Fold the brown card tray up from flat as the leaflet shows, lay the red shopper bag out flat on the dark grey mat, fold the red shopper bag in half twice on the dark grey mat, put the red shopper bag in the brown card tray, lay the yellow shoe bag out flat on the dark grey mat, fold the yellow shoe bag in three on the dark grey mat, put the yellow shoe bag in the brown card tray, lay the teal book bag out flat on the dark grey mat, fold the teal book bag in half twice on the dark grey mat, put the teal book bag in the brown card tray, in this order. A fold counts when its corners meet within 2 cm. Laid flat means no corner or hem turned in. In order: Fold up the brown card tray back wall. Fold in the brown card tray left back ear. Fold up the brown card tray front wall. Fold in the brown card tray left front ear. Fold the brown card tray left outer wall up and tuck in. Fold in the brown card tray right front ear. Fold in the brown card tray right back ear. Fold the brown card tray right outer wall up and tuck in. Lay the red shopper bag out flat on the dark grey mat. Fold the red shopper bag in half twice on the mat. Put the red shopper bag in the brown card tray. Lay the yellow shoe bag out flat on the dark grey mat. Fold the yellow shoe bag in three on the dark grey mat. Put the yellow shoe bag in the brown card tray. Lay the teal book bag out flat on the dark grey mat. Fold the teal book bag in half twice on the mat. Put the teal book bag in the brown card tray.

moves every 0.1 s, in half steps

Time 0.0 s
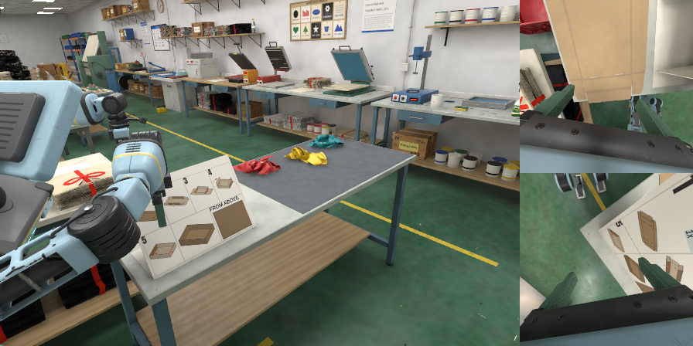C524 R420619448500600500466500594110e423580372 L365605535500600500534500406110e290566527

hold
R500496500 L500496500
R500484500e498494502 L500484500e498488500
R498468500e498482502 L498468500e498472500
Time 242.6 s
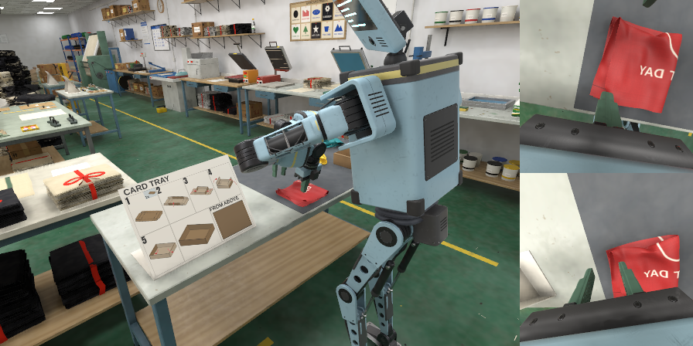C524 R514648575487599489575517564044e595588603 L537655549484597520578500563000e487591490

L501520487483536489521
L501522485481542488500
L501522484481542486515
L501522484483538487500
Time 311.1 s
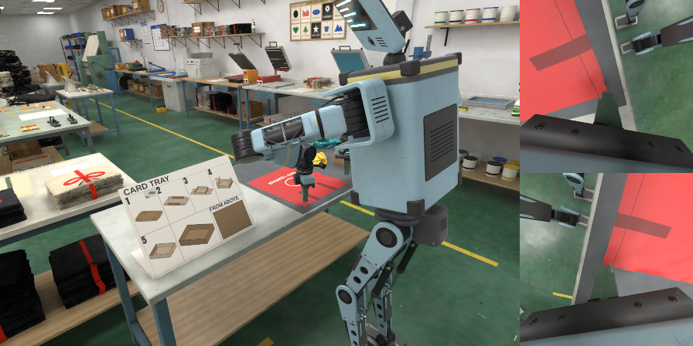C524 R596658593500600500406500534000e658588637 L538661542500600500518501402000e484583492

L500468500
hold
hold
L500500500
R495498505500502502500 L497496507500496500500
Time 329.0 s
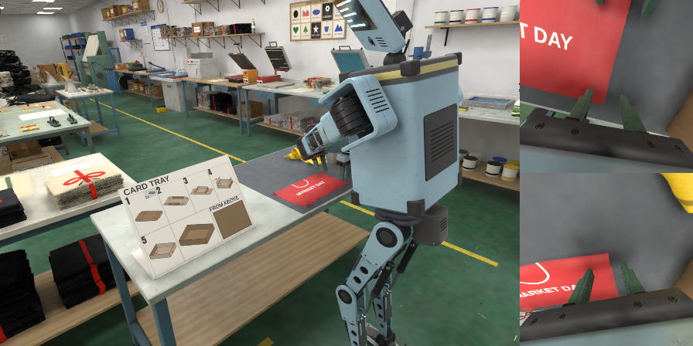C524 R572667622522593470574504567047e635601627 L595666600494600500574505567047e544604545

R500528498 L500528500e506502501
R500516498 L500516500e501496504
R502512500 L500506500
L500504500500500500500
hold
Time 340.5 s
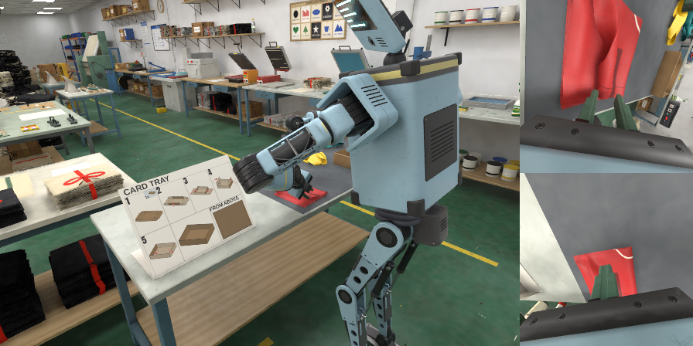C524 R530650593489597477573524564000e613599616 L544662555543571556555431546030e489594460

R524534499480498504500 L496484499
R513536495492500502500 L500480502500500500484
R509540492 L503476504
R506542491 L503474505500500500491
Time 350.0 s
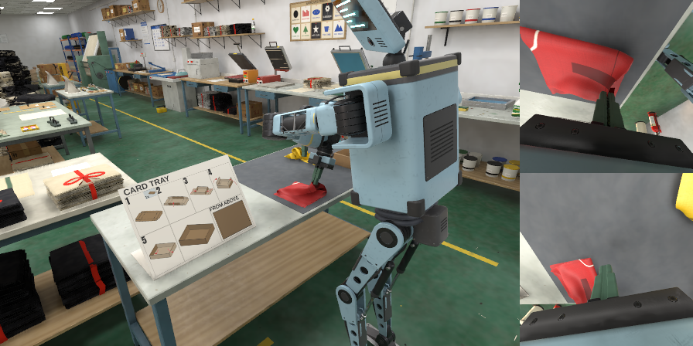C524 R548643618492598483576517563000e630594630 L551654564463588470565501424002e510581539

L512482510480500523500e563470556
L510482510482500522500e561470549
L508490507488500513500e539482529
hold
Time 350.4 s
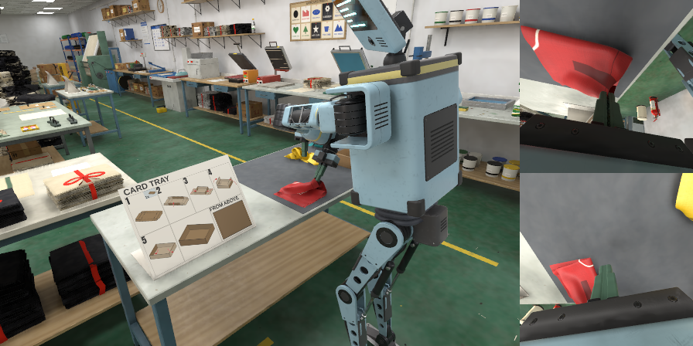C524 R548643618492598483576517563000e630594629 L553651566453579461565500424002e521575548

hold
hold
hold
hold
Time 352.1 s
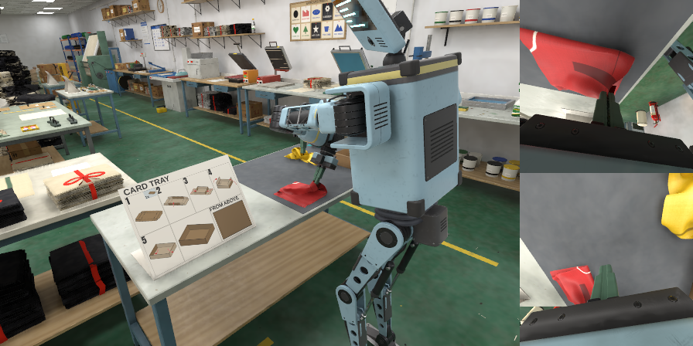C524 R548641627492598483576517563000e629591631 L552654565457582464565501424002e518576546

R499494537 L495512497505500495500
R499494533 L496512499505500495500
R498496519 L500512508507496494500
R499498506 L501512516509490496500
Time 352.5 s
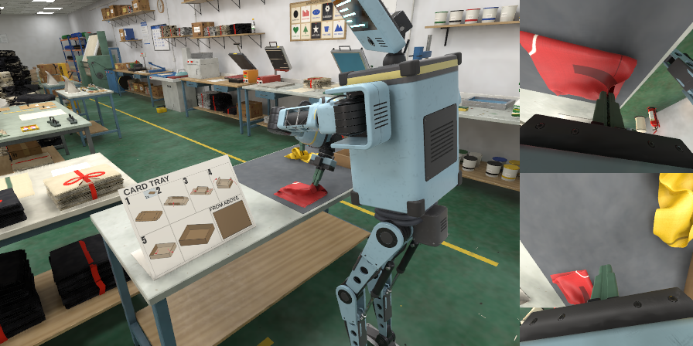C524 R547640633492598482576517563000e628589631 L552657566461586467566502425002e516577544

L504512520512488498500
L504512522511488496500
L504512522511488496500
L504512522513488495500
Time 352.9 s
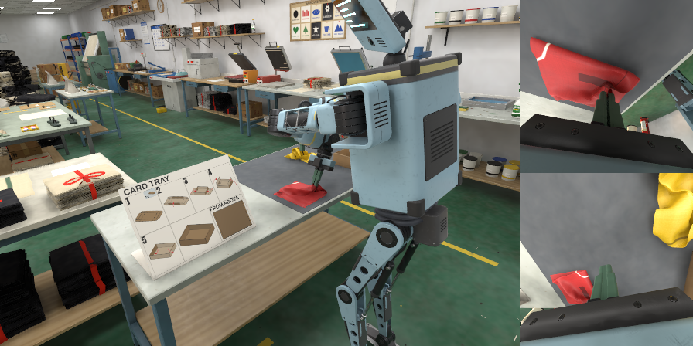C524 R547640633492598483576517563000e628589631 L553659571466590472573506432002e515579544

L504512522513490493500
L506514521512488491500
L506514521512488491500
L505512523513488493500
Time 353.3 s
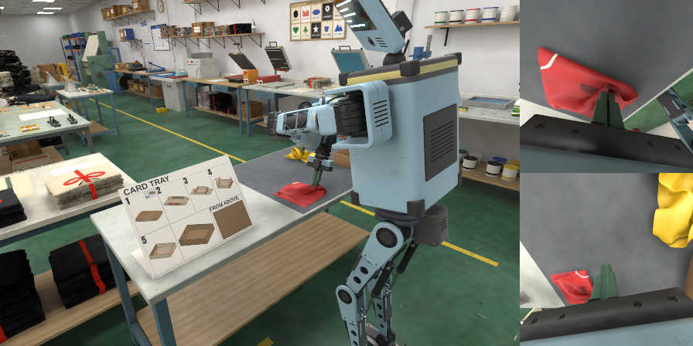C524 R547640633492598483576517563000e628589631 L554662575473594477578507438002e514581542

L505512523514488491500
L506512521512490491500
L502508512507494494500
L501502504
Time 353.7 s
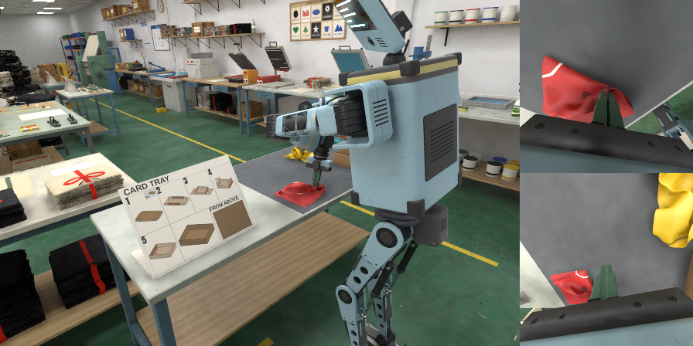C524 R547640633492598483576517563000e628589631 L555664579480597483583508445002e513583540

hold
hold
hold
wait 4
R509496512 L496490491503520493500
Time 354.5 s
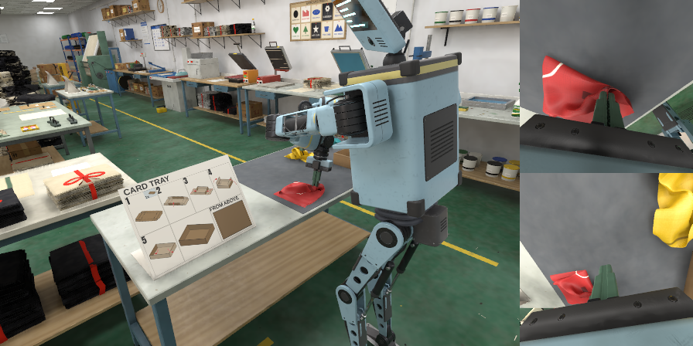C524 R547640633492598483576517563000e628589631 L555664579480597483583508445002e513583540

R520494527 L492478481503540487500e463474477
R525492532 L490474480505548483500e457468472
R525494530 L490474480503548483500
R525492530 L489474478503548483500
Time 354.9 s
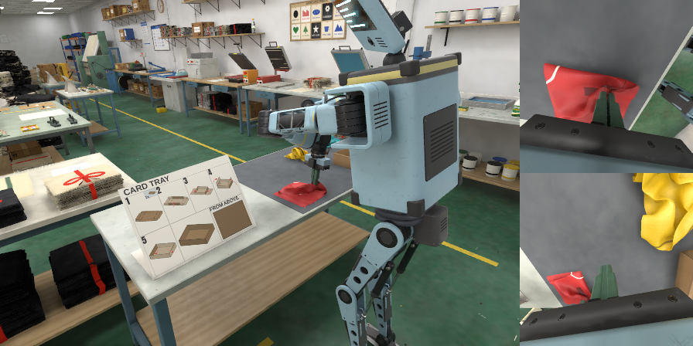C524 R552639640492598483576517563000e632588633 L553659575487599492561501421002e504577534

R522492528 L492476479503548483500
R514496518 L494486489503550487500
L496496499502552491500
L496500501501554496500
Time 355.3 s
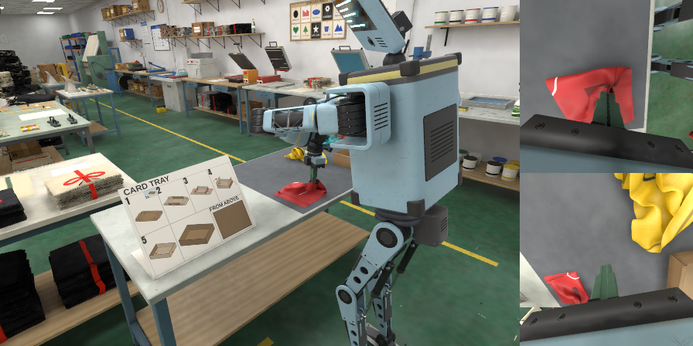C524 R555637643492598483576517563000e635587634 L551656572495600497527498404002e498574529

L495500503501554496500
L495500505503552495500e495486495
L497502505503550493500
L497506505503550495500
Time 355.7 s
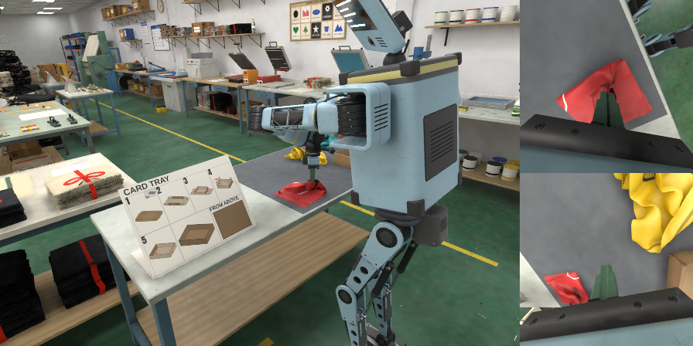C524 R555637643492598483576517563000e635587634 L550656573498600500487499401002e497571528

L497510507505550495500
L498514511507548494500
L499518515509548494500
L501524516511548492500
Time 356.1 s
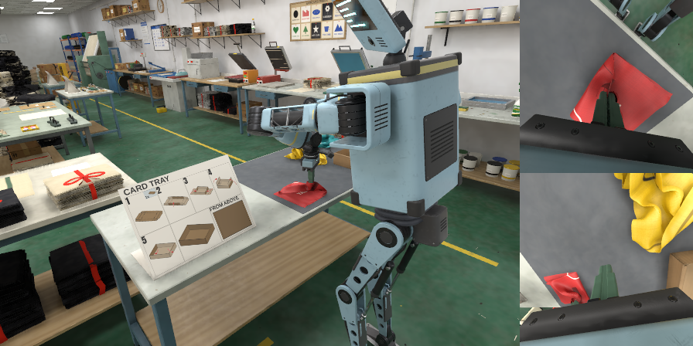C524 R555638643492598483576517563000e635587634 L550658575501600503456504410002e496572526

L502526518511544494500e500508500
L502526518509542494500
L502522518509538494500
L500514510507524496500
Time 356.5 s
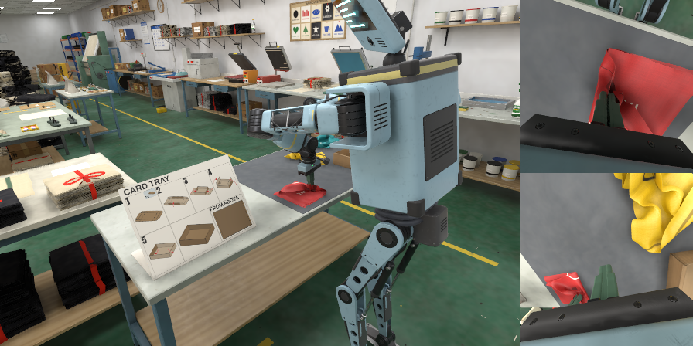C524 R555638643492598483576517563000e635587634 L550664580510599509427513433002e497575526

hold
R500500500
hold
hold
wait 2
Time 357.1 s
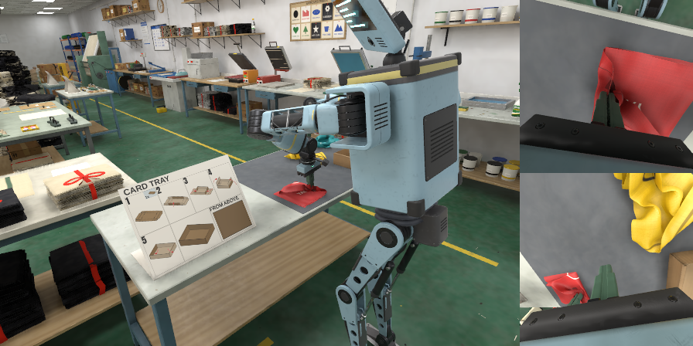C524 R555638644492598483576517563000e635587634 L550665580510599510424514436002e496575526

L500502500500500500507
hold
L500500500500500500508
hold
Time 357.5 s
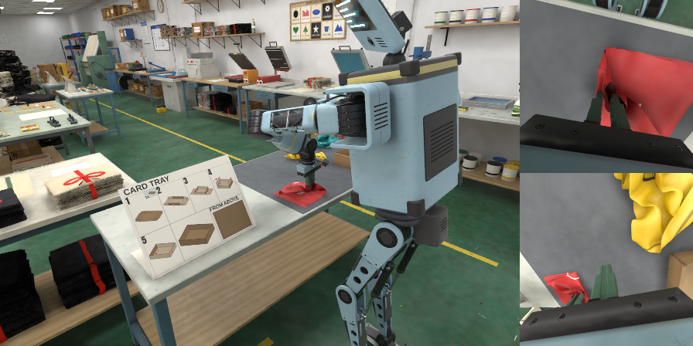C524 R555638644492598483576517563000e635587634 L550665580510599510424514436016e497575526

hold
L502484500
L502464498500500500505
L502456491498490500500
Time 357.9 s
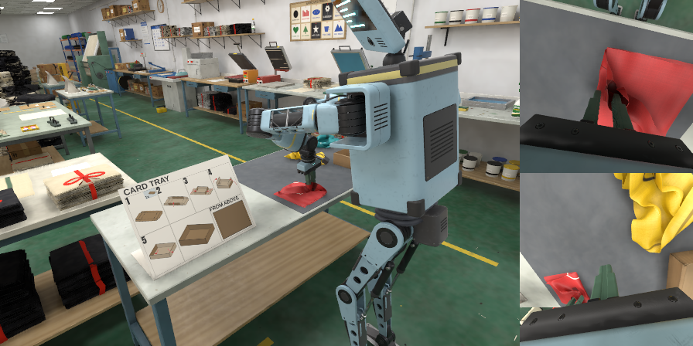C524 R555637644492598483576517563000e635587634 L550661579510599510424514436021e496573526

L503460483496474499508
L501464475494462499500
L502468469492454500507e489480488
L503470467490452500500
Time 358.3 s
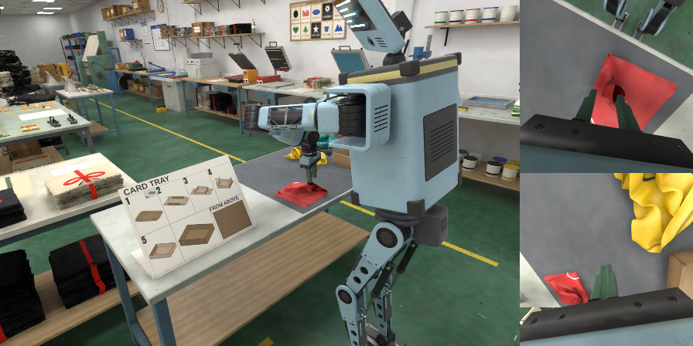C524 R555637643492598483576517563000e635587634 L551653574508599509444512418036e493569523

L503472467490450500500
L502480479494464499500
L500492492
hold
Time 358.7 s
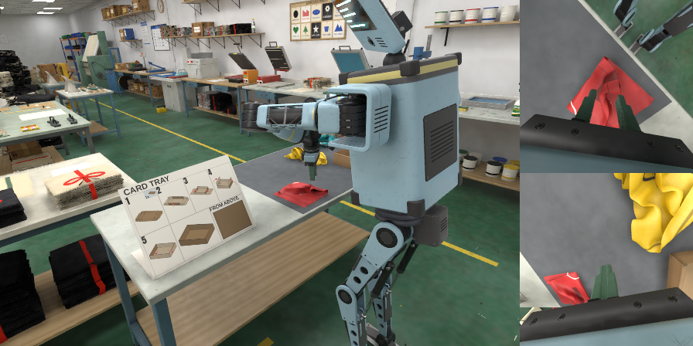C524 R555638643492598483576517563000e635587634 L551649570507600506466508406036e492567521

hold
hold
hold
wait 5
R498500498 L500500498500494500500
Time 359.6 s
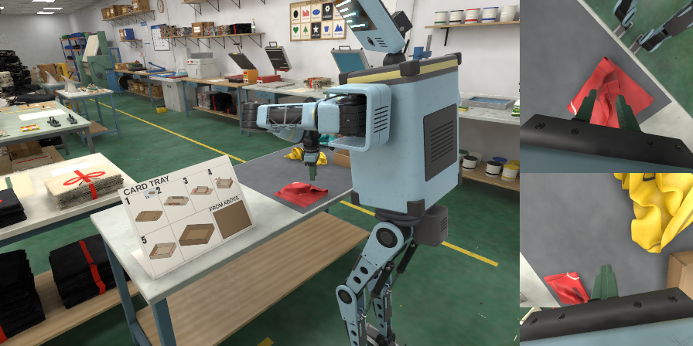C524 R555637643492598483576517563000e635587634 L551649570507600506467508406036e492567521

R487500488 L501502494501470496500
R477498476 L500504492504446489500
R471498469498500498500 L500504490503434487500
R472496471 L500504488503432487500
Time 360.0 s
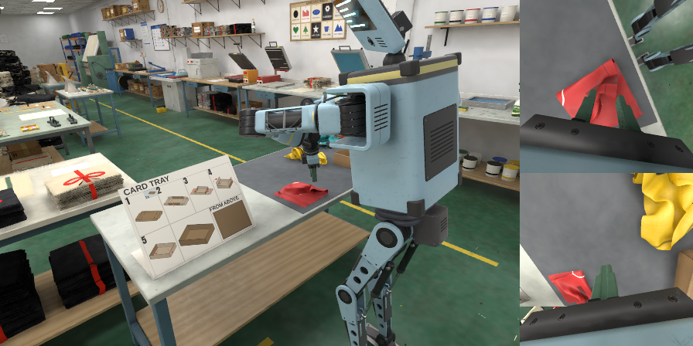C524 R551637639492598482576517563000e631587633 L551650568510599511501511401036e489571516

R470498474498500500500 L500504490503430487500e487522466
R472498473498500500500 L500504490503430487500
R472498471 L500504490503432487500
R470496472498500500500 L500502488503432487500
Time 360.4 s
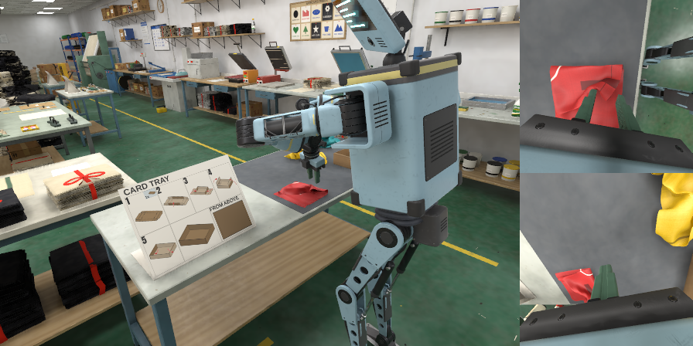C524 R544637632493598480576518563000e625587630 L551650566511597521557511419036e487577508

R470496472 L500504488501432487500
R472498471498500500500 L498504490503432487500
R472498473 L498504490503430487500e500532471
R472498471498500498500 L498504488503430487500
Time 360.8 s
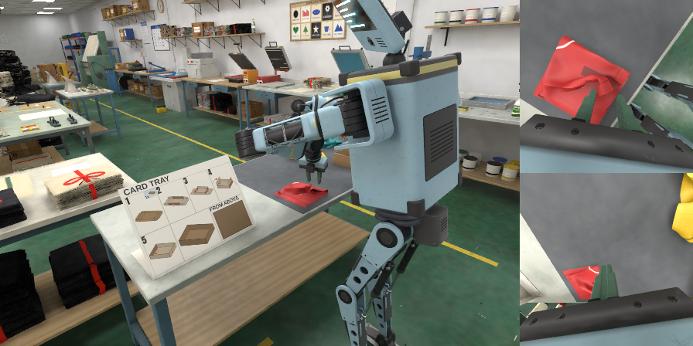C524 R538636627492598479576519562000e619587627 L551651563508596528588506453036e487585501

R472498471 L498504488503432487500
R470498472498502500500 L497504486503430487500
R470498474 L496504489503432487500
R472498471498500500500 L496504489503432487500e513534483
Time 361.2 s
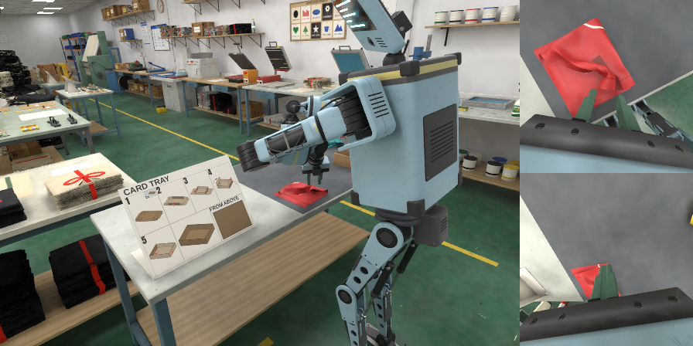C524 R531636620493597478576520561000e613586624 L550652560500594534599496510036e489593495

R472498471 L498504488503430487500e514532487
R471498469498500500510 L498504488503436487500
R474508454496500501509 L498504492501462494500
R479522437496500503516 L499502496500486498500
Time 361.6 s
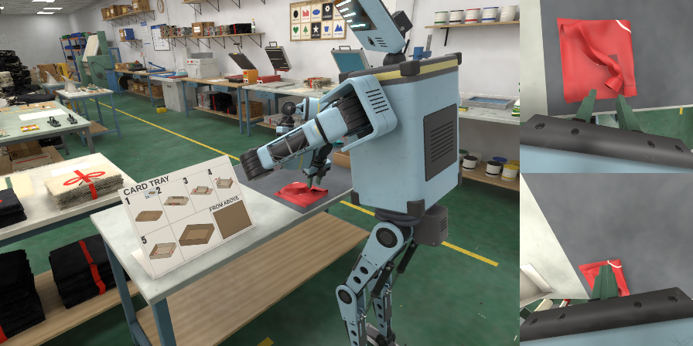C524 R525637611492597476576521561000e607586619 L549653558493594535588489546036e491600493

R479526429497500505500
R479526427497500505524e488530474
R479524427497502505500
R479526427497502505508
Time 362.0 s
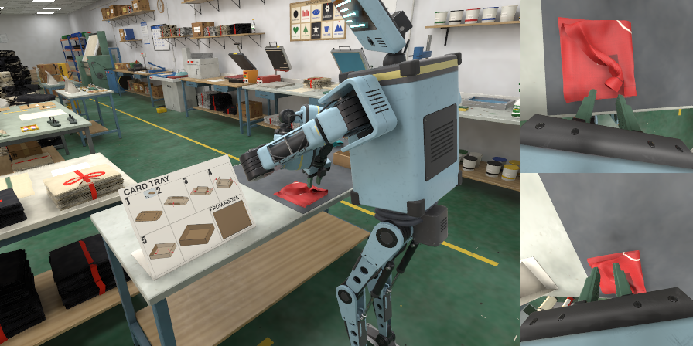C524 R520642595489596474576525560031e604592613 L549653558494594535588489546036e491600493

R477526429497500505500
R479526429495500503508
R479524427495502505500
R480524435
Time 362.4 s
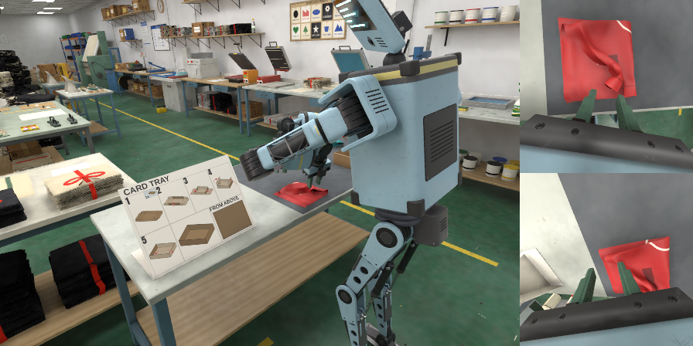C524 R515648579486595471575530559040e601596607 L549653558494594535588489546036e491600493

R487514458498500502500
hold
hold
hold
